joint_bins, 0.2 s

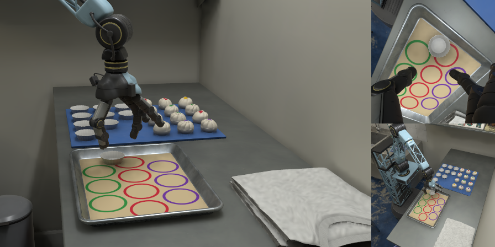R joints 19 10 -1 122 2 46 -53, 537 -173 98, 3 1 -100, 85 52 3, 78, tips 0 -52 176, 30 125 157, 0 50 178, -30 125 157. Torso joints 383. Base. Camera 367 -1397 523, 26 92 -30, 96 -27 3

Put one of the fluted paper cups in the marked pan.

119 124 130 136 128 124 154 133 128 128 128 128 128 128 128 128 128 128 128 128 128 128 128 128
